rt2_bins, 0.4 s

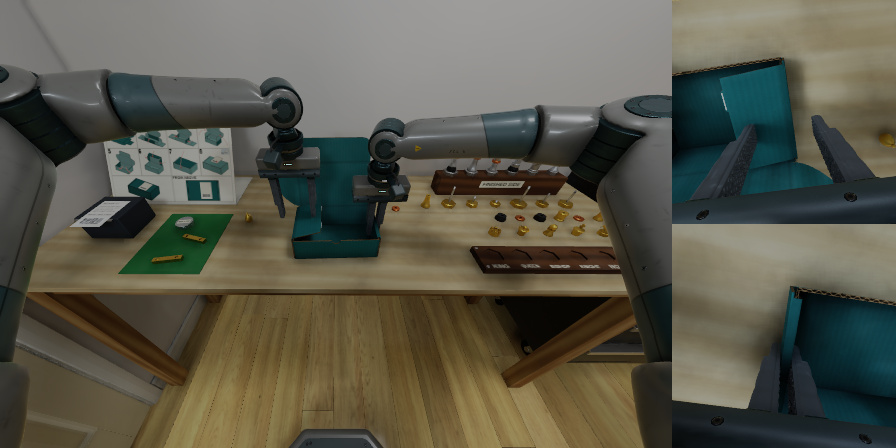R 611 -104 31, 9 0 -100, -3 100 0, 9. L 605 99 99, 8 0 -100, -3 100 0, 68. Base. Head 0 40. Camera 141 0 452, 76 0 -65, 0 -100 0

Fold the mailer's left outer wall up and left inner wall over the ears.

0 128 128 128 128 128 128 255 129 124 113 128 128 128 119 128 128 128 128 128
